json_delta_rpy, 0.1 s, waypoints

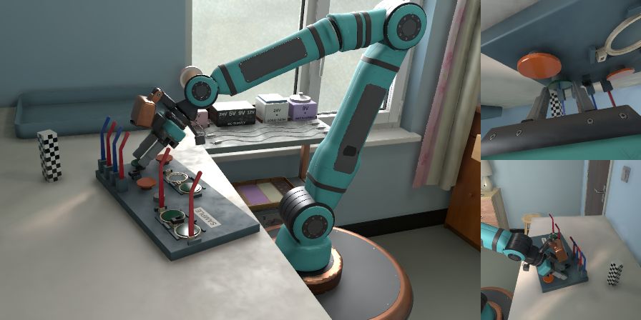R 540 51 48, 69 17 -70, -24 97 0, 43. Camera 545 1182 539, -21 -89 -40, -98 21 4

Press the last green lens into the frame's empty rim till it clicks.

{"arm": {"position": {"x": -59.1, "y": 48.1, "z": 16.3}, "rotation": {"roll": 0.1, "pitch": -0.1, "yaw": 0.9}, "grip": 0.35}}
